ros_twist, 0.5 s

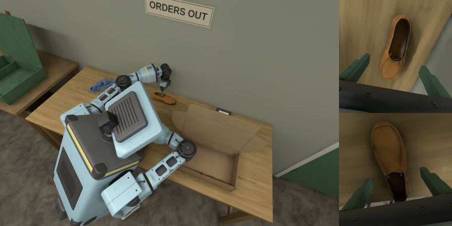R 295 21 85, 1 0 -100, 55 -83 1, 96. L 696 273 117, -1 0 -100, 83 55 -1, 100. Base. Camera 76 -455 1071, 42 44 -79, 77 -63 6

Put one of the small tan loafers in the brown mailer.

right_twist: {linear: {x: -0.002, y: 0.004, z: -0.074}, angular: {x: 0.00, y: 0.00, z: 0.00}}
right_gripper: {position: 0.096}
left_twist: {linear: {x: 0.005, y: -0.002, z: -0.120}, angular: {x: 0.00, y: 0.00, z: 0.00}}
left_gripper: {position: 0.100}
cmd_vel: {linear: {x: 0.000, y: 0.000}, angular: {z: 0.000}}
